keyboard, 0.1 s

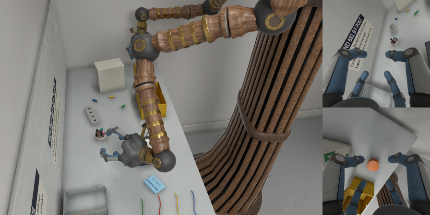R -77 944 1566, 0 100 0, 99 0 -12, 100, tips 0 -60 179, 60 0 179, 0 59 179, -60 0 179. L -155 901 799, -73 37 58, 63 4 77, 79, tips 0 50 179, 50 0 179, 0 -49 179, -50 0 179. Base. Camera 1100, 3 65 76, 100 -5 0

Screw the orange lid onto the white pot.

R> d1 f23 s15 q4
